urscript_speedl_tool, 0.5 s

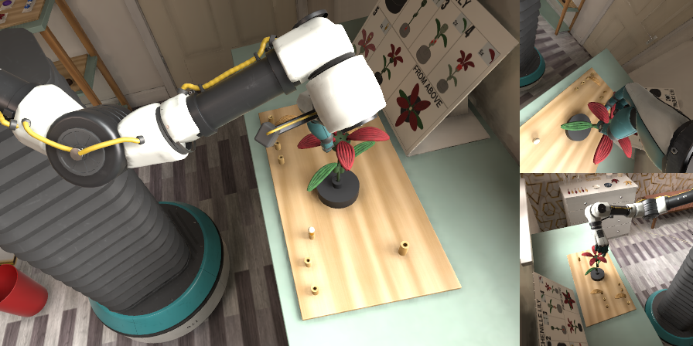R 27 503 425, 12 99 6, -30 -2 95, 11, tips 15 28 124, 15 66 125, 6 43 71, -9 41 63, -21 39 57. Base. Camera 712, -13 80 58, 99 16 0

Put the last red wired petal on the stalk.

speedl(in_tool([0.000, 0.000, 0.000, 0.00, 0.00, 0.00]), a=5)
rq_move(217)
set_thumb([0.000, -0.009, 0.001])
set_index([0.000, 0.007, 0.001])
set_middle([0.000, 0.000, 0.000])
set_ring([0.000, 0.000, 0.000])
set_little([0.000, 0.000, 0.000])
set_base([0.000, 0.000, 0.000])
